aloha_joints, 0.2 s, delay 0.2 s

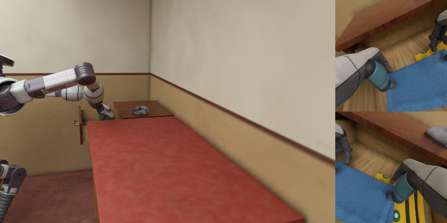R joints -19 131 30 105 61 -47 115, 814 -372 668, 4 20 -98, 74 -66 -10, 17, tips 21 31 153, 23 84 155, 9 54 92. L joints 120 0 -86 47 88 -54 5, 946 -223 667, -20 -7 -98, -74 67 10, 17, tips 21 -32 153, 23 -85 155, 8 -54 93. Torso joints 207. Base. Camera -792 -1807 1379, 85 46 -26, 48 -87 4
[2.088, 0.007, -1.497, 0.813, 1.532, -0.943, 0.088, 0.15, 0.021, -0.032, 0.153, 0.023, -0.085, 0.155, 0.008, -0.054, 0.093, -0.323, 2.290, 0.522, 1.837, 1.071, -0.818, 2.004, 0.15, 0.021, 0.031, 0.153, 0.023, 0.084, 0.155, 0.009, 0.054, 0.092, 0.207, 0.000, 0.000, 0.000]

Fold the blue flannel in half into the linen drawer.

[2.088, 0.007, -1.497, 0.814, 1.531, -0.942, 0.088, 0.14, 0.021, -0.032, 0.153, 0.022, -0.084, 0.155, 0.008, -0.054, 0.093, -0.292, 2.285, 0.523, 1.882, 1.060, -0.851, 2.027, 0.21, 0.021, 0.026, 0.153, 0.022, 0.089, 0.155, 0.008, 0.054, 0.093, 0.207, 0.000, 0.000, 0.000]
